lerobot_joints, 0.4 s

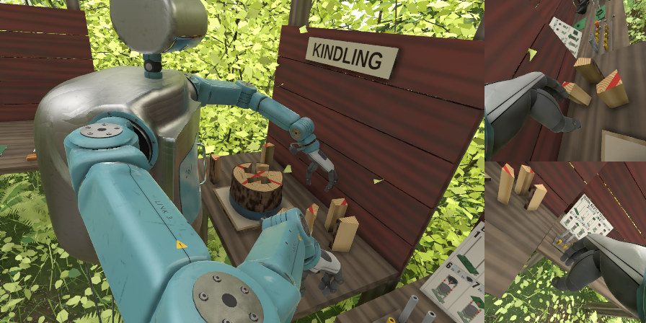R joints 92 56 -111 126 37 -55 71, 436 -189 977, 1 -2 -100, 95 32 0, 39, tips 15 20 125, 21 74 126, 4 73 125. L joints 80 56 -92 95 64 -43 27, 545 269 972, -1 1 -100, -93 37 1, 52, tips 15 -13 125, 21 -80 126, 4 -80 126. Torso joints 386. Base. Camera 252 -592 1487, 0 89 -46, 100 4 8
{"right_j1.pos": 91.6, "right_j2.pos": 55.7, "right_j3.pos": -111.5, "right_j4.pos": 125.8, "right_j5.pos": 37.4, "right_j6.pos": -55.4, "right_j7.pos": 70.5, "right_grip.pos": 40, "right_thumb_x.pos": 15.3, "right_thumb_y.pos": 19.9, "right_thumb_z.pos": 124.5, "right_index_x.pos": 21.2, "right_index_y.pos": 73.6, "right_index_z.pos": 125.7, "right_middle_x.pos": 4.4, "right_middle_y.pos": 73.2, "right_middle_z.pos": 125.1, "left_j1.pos": 79.6, "left_j2.pos": 56.0, "left_j3.pos": -91.9, "left_j4.pos": 95.2, "left_j5.pos": 64.2, "left_j6.pos": -43.2, "left_j7.pos": 27.2, "left_grip.pos": 54, "left_thumb_x.pos": 15.2, "left_thumb_y.pos": -13.3, "left_thumb_z.pos": 124.6, "left_index_x.pos": 21.4, "left_index_y.pos": -80.1, "left_index_z.pos": 125.7, "left_middle_x.pos": 4.0, "left_middle_y.pos": -80.4, "left_middle_z.pos": 125.6, "t1.pos": 385.7, "forward.pos": 0.0, "left.pos": 0.0, "turn_left.pos": 0.0}

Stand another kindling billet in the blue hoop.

{"right_j1.pos": 91.7, "right_j2.pos": 55.8, "right_j3.pos": -111.4, "right_j4.pos": 126.0, "right_j5.pos": 37.5, "right_j6.pos": -55.5, "right_j7.pos": 70.6, "right_grip.pos": 41, "right_thumb_x.pos": 15.7, "right_thumb_y.pos": 20.3, "right_thumb_z.pos": 124.6, "right_index_x.pos": 21.2, "right_index_y.pos": 74.0, "right_index_z.pos": 125.6, "right_middle_x.pos": 4.4, "right_middle_y.pos": 73.3, "right_middle_z.pos": 125.1, "left_j1.pos": 79.1, "left_j2.pos": 38.1, "left_j3.pos": -90.4, "left_j4.pos": 76.3, "left_j5.pos": 52.2, "left_j6.pos": -50.8, "left_j7.pos": 50.5, "left_grip.pos": 54, "left_thumb_x.pos": 15.2, "left_thumb_y.pos": -13.5, "left_thumb_z.pos": 124.6, "left_index_x.pos": 21.3, "left_index_y.pos": -80.0, "left_index_z.pos": 125.7, "left_middle_x.pos": 4.0, "left_middle_y.pos": -80.5, "left_middle_z.pos": 125.5, "t1.pos": 385.1, "forward.pos": 0.0, "left.pos": 0.1, "turn_left.pos": 0.0}
